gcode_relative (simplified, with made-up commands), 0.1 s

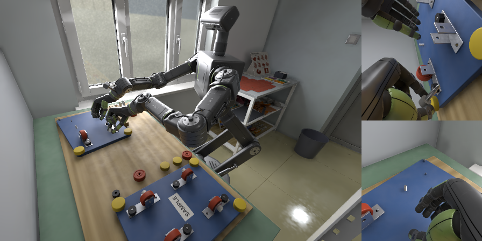R 658 78 93, 24 43 -87, 87 -50 0, 27, tips 15 26 125, 21 67 125, 4 68 125, -12 68 122, -28 70 109. L 562 216 105, 52 46 -72, -70 71 -5, 5, tips 17 -31 124, 16 -59 126, 7 -45 66, -10 -42 59, -22 -41 53. Base. Camera 364 882 565, -16 -84 -52, -99 14 8

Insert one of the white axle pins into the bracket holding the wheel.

T1 G91 G1 X0.0 Y0.0 Z0.0 A0.0 B0.0 C0.0 S26.5
T2 G91 G1 X17.1 Y1.1 Z12.7 A-2.1 B-0.1 C-0.8 S0.0
T2 M100 (thumb) -1.8 0.0 -0.3
T2 M100 (middle) 0.0 1.0 0.8
